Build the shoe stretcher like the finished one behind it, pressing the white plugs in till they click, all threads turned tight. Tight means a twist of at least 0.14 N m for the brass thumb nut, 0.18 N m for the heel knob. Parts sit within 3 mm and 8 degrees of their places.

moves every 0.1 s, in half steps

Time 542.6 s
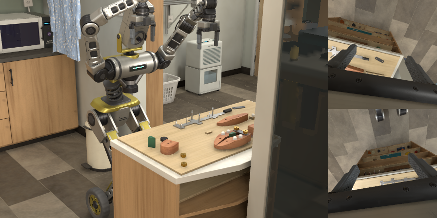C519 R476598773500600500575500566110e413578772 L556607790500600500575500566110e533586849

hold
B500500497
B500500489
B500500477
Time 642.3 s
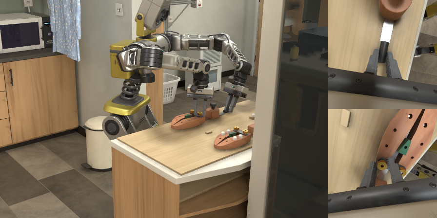C519 R542665701500600500401500511028e490591655 L579674740468591473436500577018e578607823

R501500501500388500500
R500500500500388500500e497502497
R500500500500388500500
R500500500500388500500
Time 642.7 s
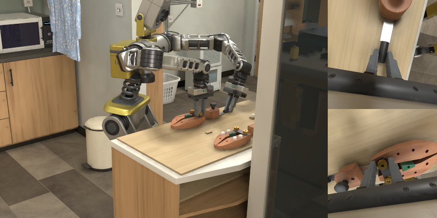C519 R542665702500600500419500442028e490592655 L579674740468591473436500577018e578607823

R500500500500388500500
R500500500500386500500e497500497
R500500500500386500500
R500500500500388500500
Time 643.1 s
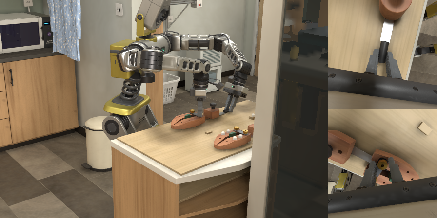C519 R542665702500600500499500400028e490593654 L579674740468591473436500577018e578607823

R500500500500388500500
R500500500500388500500e499502499
R500500500500388500500
R500500500500388500500
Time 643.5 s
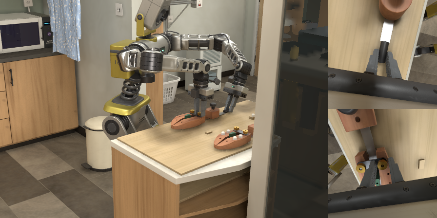C519 R542665702500600500573500432028e490594654 L579674740468591473436500577018e578607823

R500500500501388501500
R500500500501386501500e500500500
R500500500500386500500
R500500500500388500500
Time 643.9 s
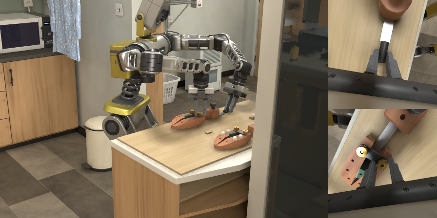C519 R542665701500600500600500510028e490595654 L579674740468591473436500577018e578607823

R500500500500388500500
R500500500501388499500e497498500
R500500500500388500500
R500500500500388500500
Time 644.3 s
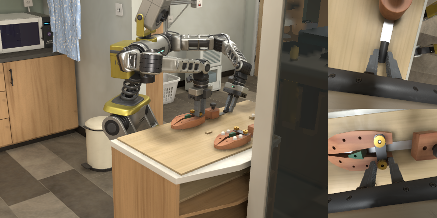C519 R542665702500600500560500580028e490595654 L579674740468591473436500577018e578607823

R500502500500388500500
R500500500500388500500
R500500500500386500500e500500500
R501500499500386500500
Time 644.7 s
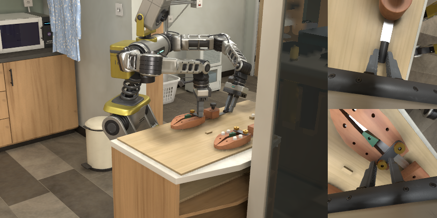C519 R542665701500600500480500598028e490597653 L579674740468591473436500577018e578607823

R501500499500396500500
R500500500500434500500
hold
hold
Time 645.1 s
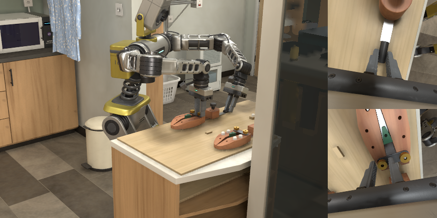C519 R542665701500600500444500583028e489597653 L579674740468591473436500577018e578607823

hold
R500500500500546500472e501492501
R500500500500592500500
R500500500500612500500
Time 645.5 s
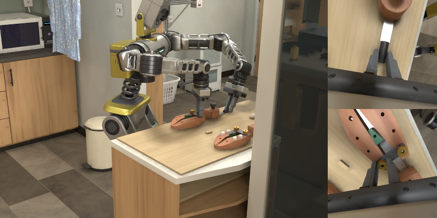C519 R542665701500600500474500597020e490596653 L579674740468591473436500577018e578606823

R500500500500612500500
R500500500500612500500e503494503
R500500500500612500500
R500500500500614500500
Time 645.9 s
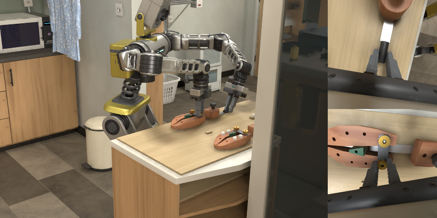C519 R542665701500600500562500578020e490596653 L579674740468591473436500577018e578606822

R500500500500614500500e503496503
R500500500501612501500
R500500500501612501500
R500500500500612500500e500490503
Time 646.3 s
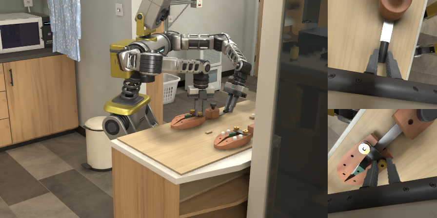C519 R542665701500600501600500506020e490596653 L579674740468591473436500577018e578606823

R500500500499612501500
R500500500499614501500
R500500500500614500500
R500500500500612500500
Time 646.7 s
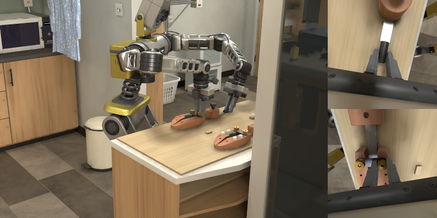C519 R542665701500600500571500430020e490594654 L579674740468591473436500577018e578607823

R500500500500612500500e503494503
R500500500500612500500
R500500500500612500500
R500500500500614500500e504494504
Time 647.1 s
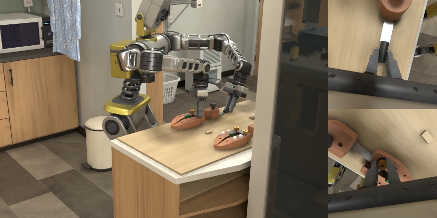C519 R542665701500600500496500400020e490594654 L579674740468591473436500577018e578607823

R500500500500614500500
R500500500500612500500
R500500500500612500500e500490503
R500500500500612500500
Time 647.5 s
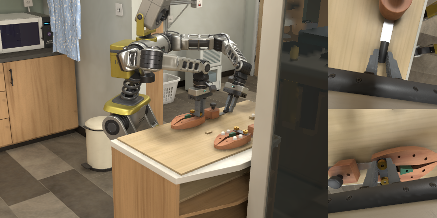C519 R542665701500600500423500436020e490592654 L579674740468591473436500577018e578607823

R500500500500612500500
R500500500500612500500
R500500500500614500500e504494504
R500500500500614500500
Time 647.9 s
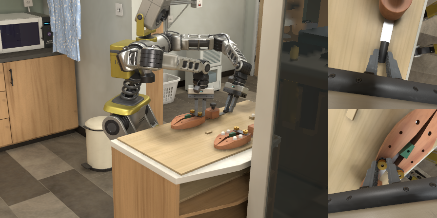C519 R542665701500600500400500504020e490591655 L579674740468591473436500577018e578607823

R500500500500604500500
R500500500500566500500
hold
R500500500500504500500
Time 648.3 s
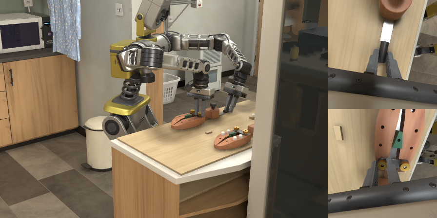C519 R542665701500600500414500552020e490591655 L579674740468591473436500577018e578607823

hold
R500500500500492500510
R500500500500454500508e501498501
R500500500500412500500
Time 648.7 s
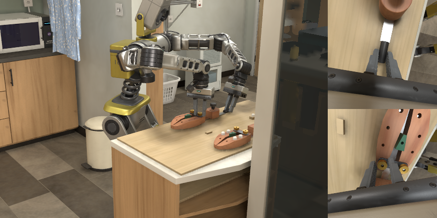C519 R542665701500600500405500531028e490591655 L579674740468591473436500577018e578607823

R500500500500392500500
R500500500500388500500e499504499
R500500500500388500500
R500500500500386500500
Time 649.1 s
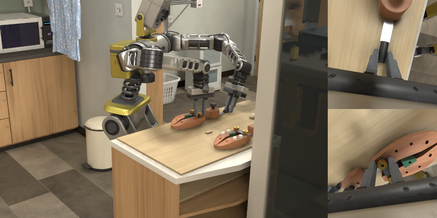C519 R542665702500600500413500451028e490592654 L579674740468591473436500577018e578607823

R500500500500386500500e499502499
R500500500500388500500
R500500500500388500500
R500500500500388500500
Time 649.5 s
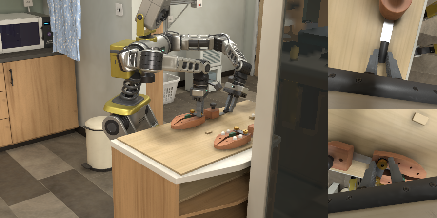C519 R542665701500600500479500402028e490593654 L579674740468591473436500577018e578607823

R500500500500388500500e500502500
R500500500500388500500
R500500500500386500500
R500500500500386500500e500500500
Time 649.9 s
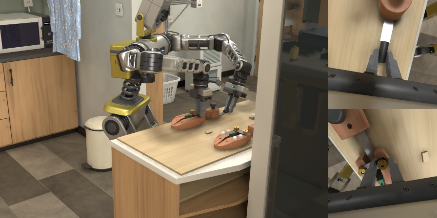C519 R542665701500600500558500419028e490594654 L579674740468591473436500577018e578607823

R500500500500388500500
R500500500500388500500
R500500500500388500500
R500500500500388500500
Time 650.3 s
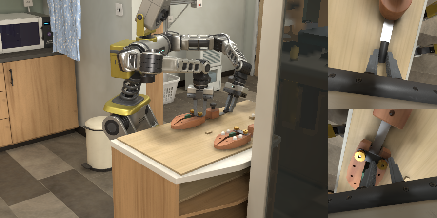C519 R542665702500600500599500489028e490595654 L579674740467591473436500577018e578607823

R500500500500388500500e500500500
R500500500500388500500
R500500500500386500500
R500502500500386500500
